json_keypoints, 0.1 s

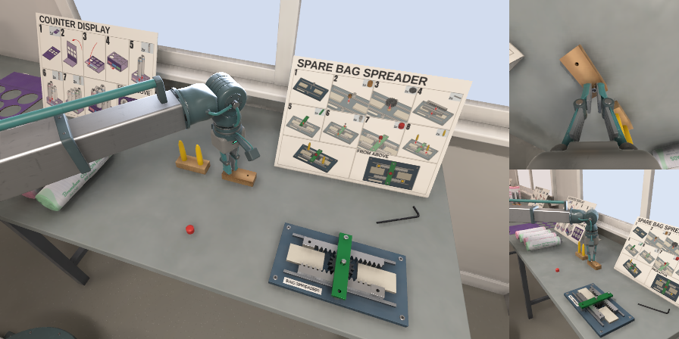R 656 -518 42, 0 0 -100, -86 51 0, 8. Base. Camera 178 -721 617, 64 18 -75, 29 -96 2
{"arm": {"points": [655.2, -517.7, 161.8, 667.7, -524.7, 41.9, 643.7, -510.5, 41.8]}, "base": [0.0, 0.0, 0.000]}

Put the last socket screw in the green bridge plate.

{"arm": {"points": [654.6, -518.5, 174.8, 663.8, -523.5, 54.9, 646.6, -513.3, 54.8]}}
